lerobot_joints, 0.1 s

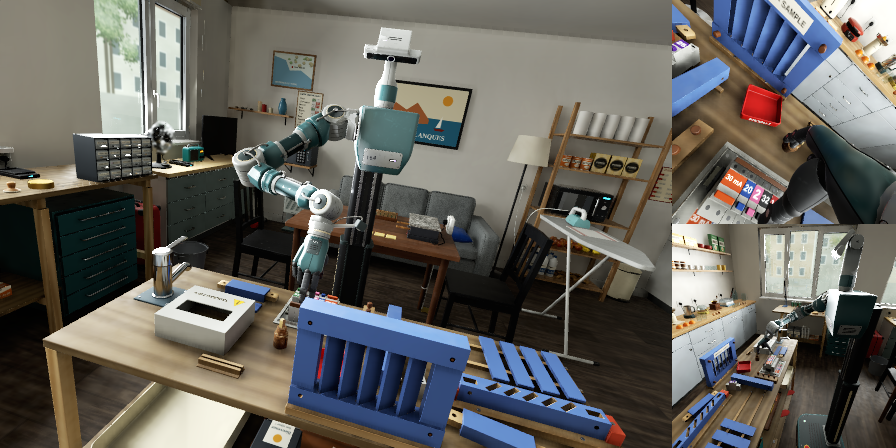R joints 45 47 -69 106 34 -77 71, 499 -157 125, -21 2 -98, 95 -21 -21, 96, tips 15 -12 123, 24 106 124, 6 106 126, -10 40 66, -21 40 59. Torso joints 897. Base. Camera 1271 -149 546, -96 3 -29, -1 99 14
{"j1.pos": 45.1, "j2.pos": 47.1, "j3.pos": -69.3, "j4.pos": 106.2, "j5.pos": 34.0, "j6.pos": -77.0, "j7.pos": 70.7, "grip.pos": 100, "thumb_x.pos": 14.9, "thumb_y.pos": -12.0, "thumb_z.pos": 123.0, "index_x.pos": 23.8, "index_y.pos": 105.8, "index_z.pos": 124.3, "middle_x.pos": 6.2, "middle_y.pos": 105.8, "middle_z.pos": 125.6, "ring_x.pos": -9.9, "ring_y.pos": 39.9, "ring_z.pos": 66.0, "little_x.pos": -21.0, "little_y.pos": 39.6, "little_z.pos": 59.3, "t1.pos": 897.1, "forward.pos": 0.0, "left.pos": 0.0, "turn_left.pos": 0.0}

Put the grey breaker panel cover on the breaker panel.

{"j1.pos": 48.1, "j2.pos": 49.3, "j3.pos": -68.8, "j4.pos": 108.4, "j5.pos": 37.6, "j6.pos": -78.7, "j7.pos": 69.7, "grip.pos": 100, "thumb_x.pos": 14.9, "thumb_y.pos": -12.2, "thumb_z.pos": 123.3, "index_x.pos": 24.2, "index_y.pos": 105.9, "index_z.pos": 123.9, "middle_x.pos": 6.3, "middle_y.pos": 106.0, "middle_z.pos": 125.6, "ring_x.pos": -10.0, "ring_y.pos": 40.4, "ring_z.pos": 65.3, "little_x.pos": -20.8, "little_y.pos": 39.5, "little_z.pos": 59.4, "t1.pos": 895.7, "forward.pos": 0.0, "left.pos": 0.0, "turn_left.pos": 0.0}
